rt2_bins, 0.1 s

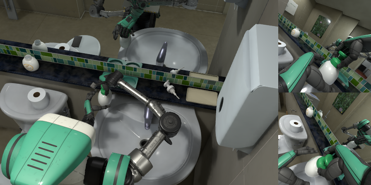R 505 -2 1137, -5 5 -100, 79 61 -1, 39, tips 18 21 124, 20 75 125, 4 74 126, -12 68 122, -28 70 109. L 477 13 1089, 83 -50 -26, -55 -81 -18, 96, tips 15 12 122, 21 -104 125, 4 -106 126, -13 -107 122, -28 -104 102. Base. Camera -324 -346 2310, 58 11 -80, 20 -98 1

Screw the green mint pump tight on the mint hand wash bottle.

0 128 128 128 128 128 166 192 128 128 128 128 128 128 128 128 128 128 128 128 128 128 128 130 129 128 130 128 112 0 128 128 128 128 128 128 128 128 128 128 128 128 128 128 128 128 128 128
